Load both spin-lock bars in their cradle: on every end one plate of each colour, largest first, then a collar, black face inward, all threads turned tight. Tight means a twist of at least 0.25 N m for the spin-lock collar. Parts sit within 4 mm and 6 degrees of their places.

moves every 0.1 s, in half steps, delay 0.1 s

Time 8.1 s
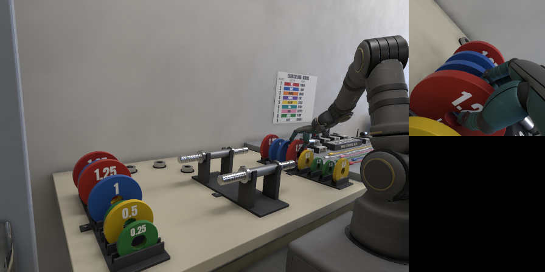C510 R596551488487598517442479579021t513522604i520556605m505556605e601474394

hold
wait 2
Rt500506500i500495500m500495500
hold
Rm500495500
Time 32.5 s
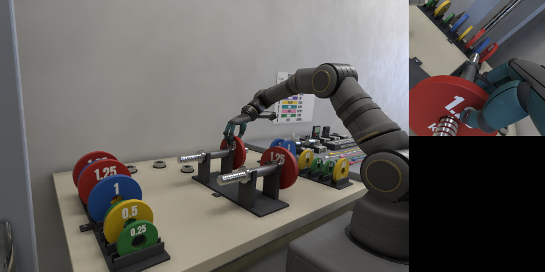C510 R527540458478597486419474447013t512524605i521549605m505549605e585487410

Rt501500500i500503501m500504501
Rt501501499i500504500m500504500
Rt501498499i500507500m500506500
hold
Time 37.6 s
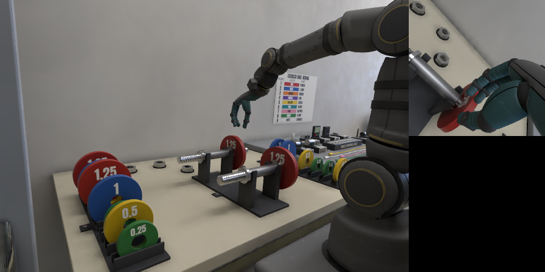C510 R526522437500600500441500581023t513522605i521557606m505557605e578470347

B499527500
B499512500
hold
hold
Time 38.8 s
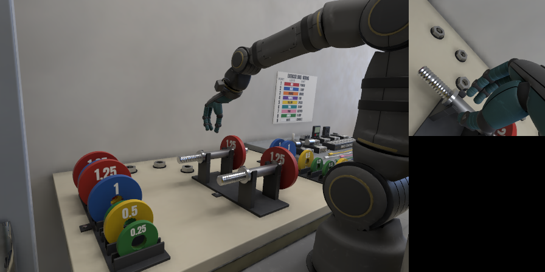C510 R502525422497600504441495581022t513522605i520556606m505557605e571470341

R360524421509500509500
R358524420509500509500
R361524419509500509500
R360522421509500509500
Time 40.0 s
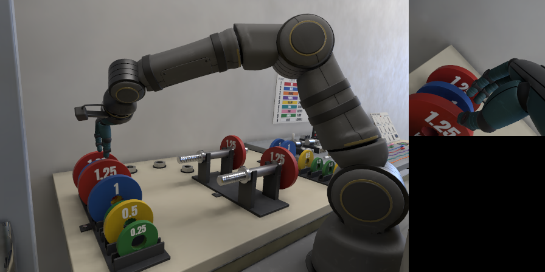C510 R442535388487598517442479579022t513522605i520556606m505557605e542478357

hold
hold
R502498504
R504498505
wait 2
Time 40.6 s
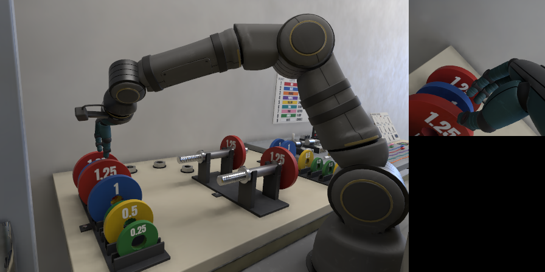C510 R442535388487598517442478579022t513522605i520556606m505557605e542478357

hold
R502520501
R502542501
R502560501
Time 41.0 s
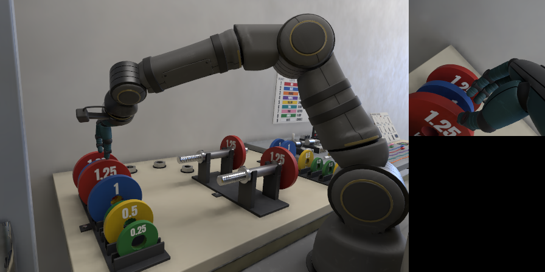C510 R442537388487598517442478579022t513522605i520556606m505557605e542478358

R502564501
R502564501
R502558501
R502538501
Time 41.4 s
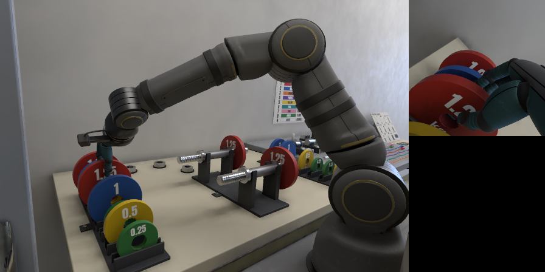C510 R442548388487598517442479579022t513522605i520556606m505557605e539479358

R502518501
hold
Rm501500500
hold
Rt500507500i500494500m500495500
Rt500508499
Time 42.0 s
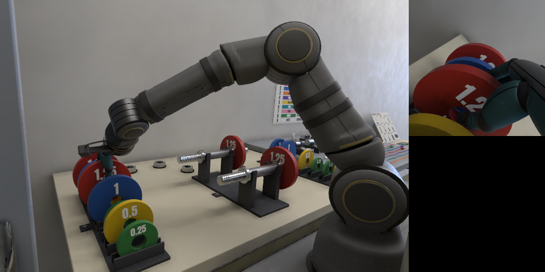C510 R442552388487598517442478579022t513522605i520556606m506556605e538480359

Ri500494500m500494500
Rt500502499i500493499m500494499
Ri500493500m500495500
Rt500506498i500497499m500498499
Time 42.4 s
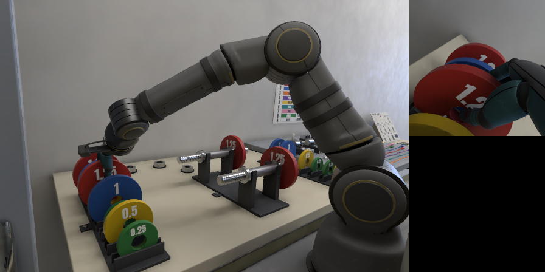C510 R442552388487598517442478579011t513527605i520550606m506550606e538480359

Rt502519494i499493497m499494497
Rt503529488i497489494m499490494
Rt504530486i497486493m499488493
Rt503529486m499487493
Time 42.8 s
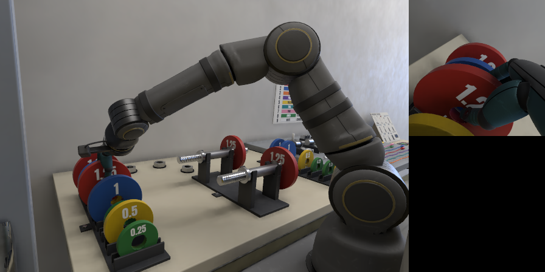C510 R442552388487598517442478579008t513529604i520549606m505549605e538481359

R502494501i498485494
R502490501t503527487
R502484501
R502480501503500502500
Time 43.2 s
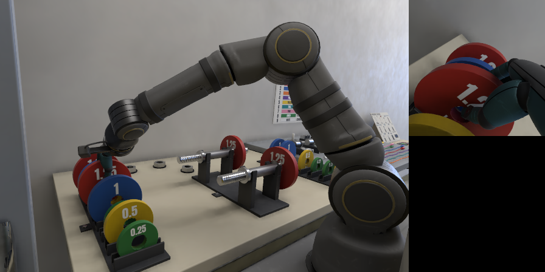C510 R442552388487598517442478579007t513529604i521548605m503549605e538481359

R503478500
hold
R503486500
R503482500
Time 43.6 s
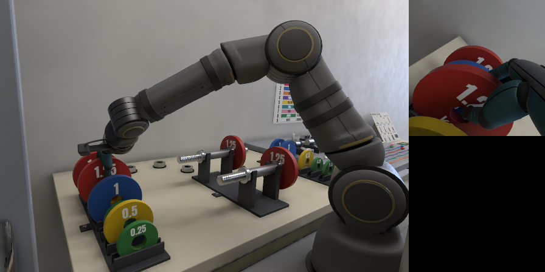C510 R442551388486597519443477579007t513529604i521548605m503549605e538480358

hold
hold
hold
hold
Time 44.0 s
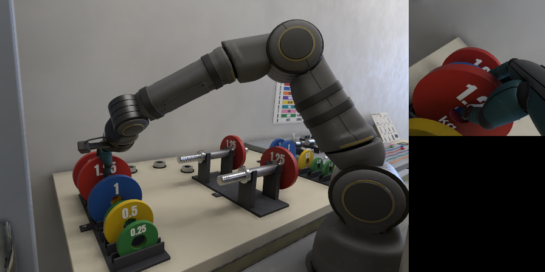C510 R442550388486597519443477578007t513529604i522548605m503549605e539480358

Rt503528486i496485493
R504490498
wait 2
R506472499502500501500
R510456503503502502500i493484492
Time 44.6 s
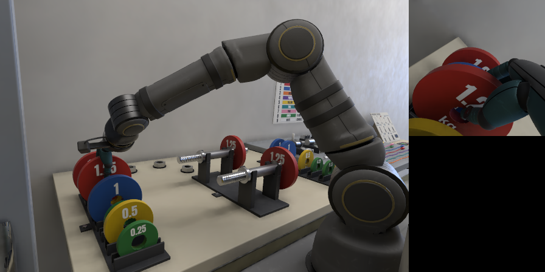C510 R442549388486597519443476578007t513528604i523547605m503548605e539480358

R532454513503516502500
R557468527502532501500
R578484542500546500500
R590492546500552500500
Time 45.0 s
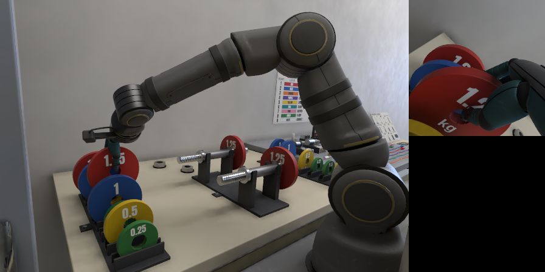C510 R449544391488597522453475585006t511528604i524545604m503549605e542477356

R596494542501556498500
R595494529501558498500t506530486i492485492m501486492
R588494512500558500500
R582496495498558499500
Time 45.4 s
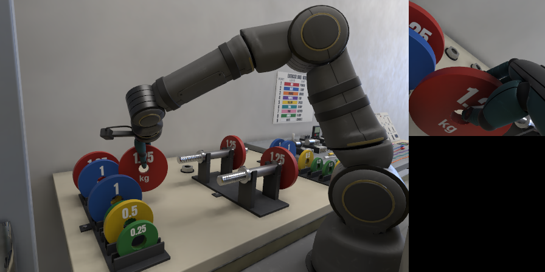C510 R465544398496597525484474595007t511528604i522546605m501548605e546475354

R577494479498558499500i496485493m504485492
R577494469500558497500
R576494463501560498500
R576494463501560498500m501489494
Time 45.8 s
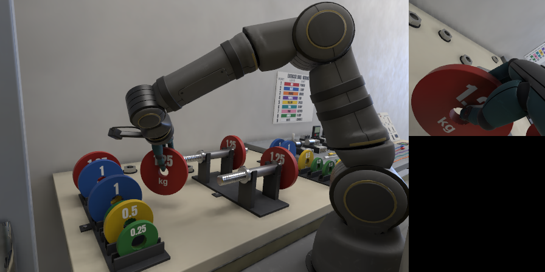C510 R481545394506597525523475594007t513528605i521547605m505547605e547475352

R574494462500560497500m500490495
R576494463500558497500
R577494462498558499500m498492495
R576494463500558500500
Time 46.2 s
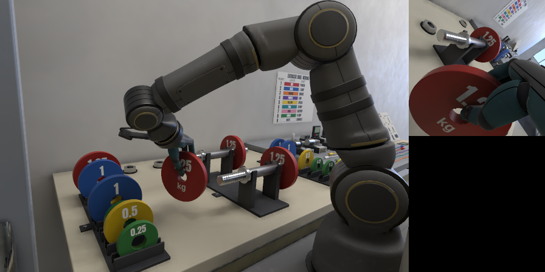C510 R494545387514597521555474579007t512528604i521546605m507548605e547474351

R572496465498556499500
R564494470500550497500m499490495
R542494479500534497500
hold
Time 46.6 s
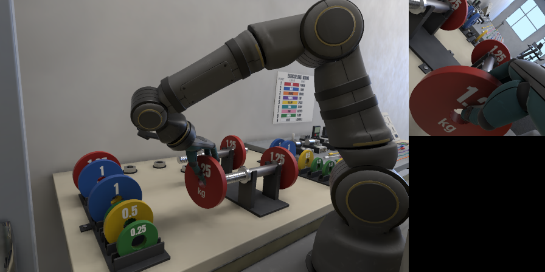C510 R506545381520597516576474559007t512528604i521547605m506549605e549474351

R507494497
hold
Rt507530486
hold
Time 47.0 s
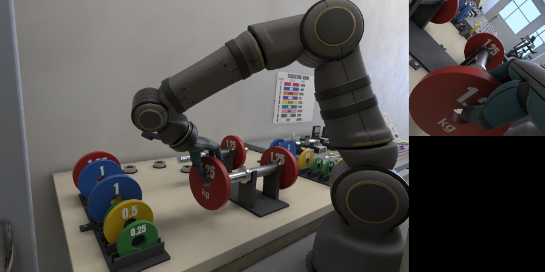C510 R506545381521597515577474558007t512528604i521546605m507549605e549474351

hold
R505492504500508500500
R510492507501516498500
R513492509502522497500
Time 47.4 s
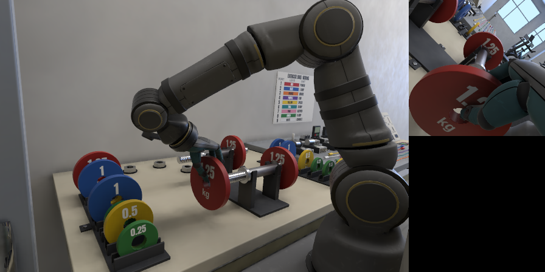C510 R507545381522596515579474556007t513528604i521547605m507548605e549474351

R513492509502520497500
R511490508501514498500
R511492508
R511492508
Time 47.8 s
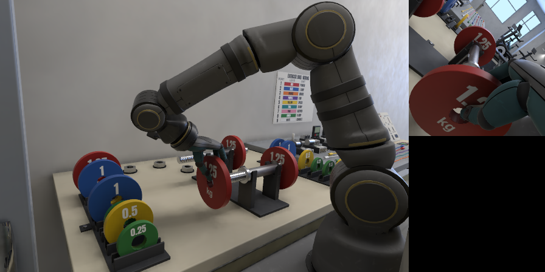C510 R509545382525596513584472546007t513528604i521547605m507548605e547475352

R511492508
R511492508
R510492507
R511492508
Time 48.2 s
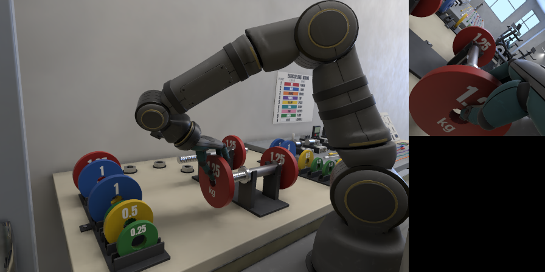C510 R511545383525596513584472546007t513528605i521546605m507548605e548474352

R515494511t507531485
R516494512
R515496511500500500500
R511496508
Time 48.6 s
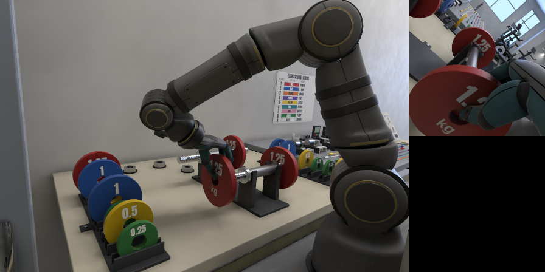C510 R512545385525596513584472546007t513527605i521545604m507547605e550474352

hold
hold
hold
R508496506t507531486i497490495m498494497
Rt507527489i497492497m499496498
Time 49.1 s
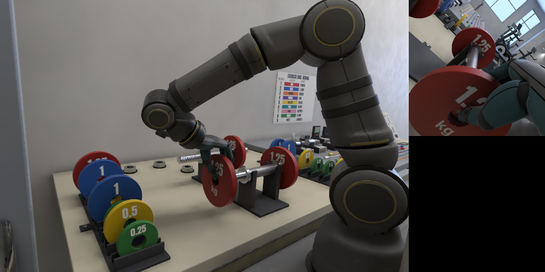C510 R513545385525596513584472546007t513526605i520544604m506546604e550473352

Rt507525490i497494497m499497498
Rt506523491i498495498
Rt503522492i499495498m500499499
Rt502521493i500496499
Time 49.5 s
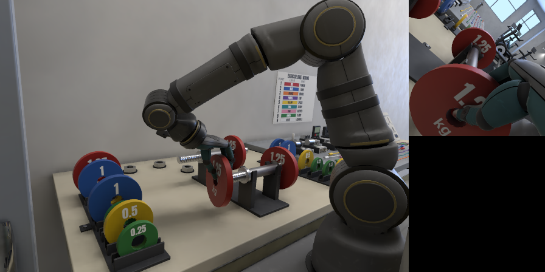C510 R513545386525596513584472546009t516524605i519546604m506545604e550473352

Rt500521493m500501500
Rt500520493
hold
R503494502m500498499
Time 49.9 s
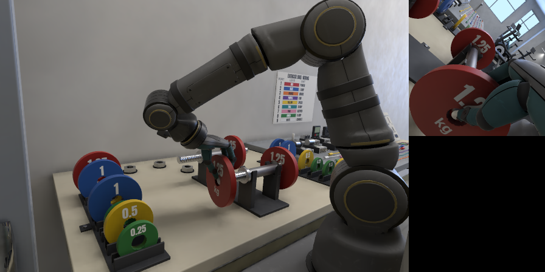C510 R514545386525596513584471546010t514525605i519547605m506548604e550473352

R503482502
R508470506
R519466514
R534474525t502520493m499495498
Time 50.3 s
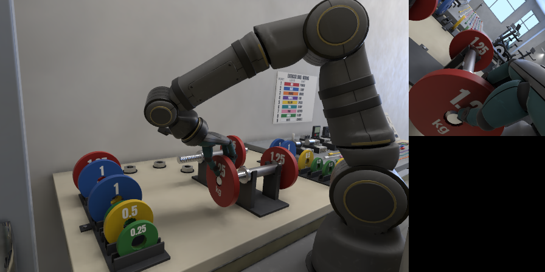C510 R514542386525596513584471546011t514526605i520548606m506550605e551473351

R547486537
R554496541
R557498541
R554498539
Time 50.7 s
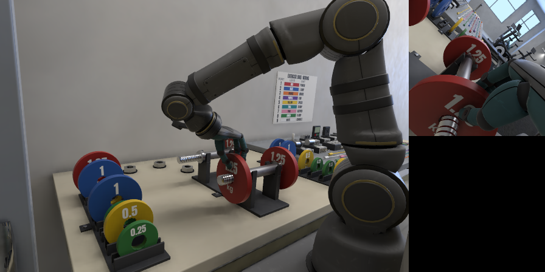C510 R524540393525596513584472546011t514527605i520549606m506551606e559471349

R537498527
R519502514t501514496i499494498m500495498
Rt501506499i500499500m500499500
Rt501501499i500502500m500501500
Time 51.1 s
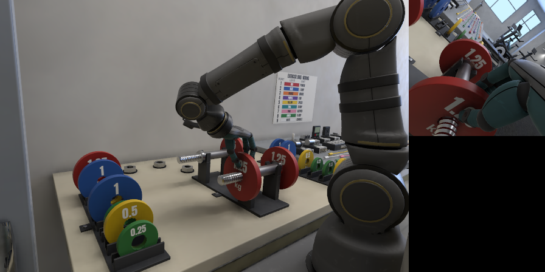C510 R528540396525596513584472546012t513524605i520547605m506549605e561470348

Rt501501499i500503500m500503500
Rt502501499i500504500m500504500
Rt502502499i500504500m500504500
Rt502500499i500508500m500506500
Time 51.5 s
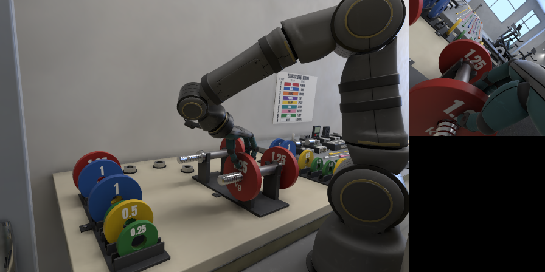C510 R528540396525596513584472546020t513519605i520551605m506553605e562470348

hold
Rt501501500
Rt500503500
hold
Rt500504500
